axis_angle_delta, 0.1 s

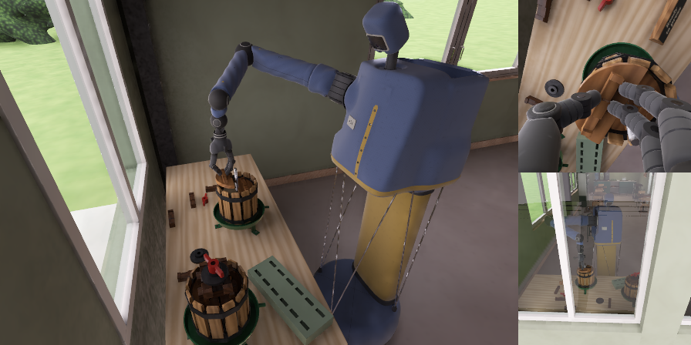R 666 -336 331, 4 2 -100, -95 -30 -5, 16, tips 0 -16 177, 15 29 178, -15 15 179. Base. Camera 890 893 1095, -27 -80 -54, -94 34 -4

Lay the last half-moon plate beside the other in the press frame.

position: -1.0 0.6 -0.8; rotation: 0.21 0.88 0.42 2.4; gripper: 0.1; thumb: 0.0 1.2 -0.5; index: 0.0 -0.1 0.0; middle: 0.0 -1.6 -0.7
base: 0.0 0.0 0.0
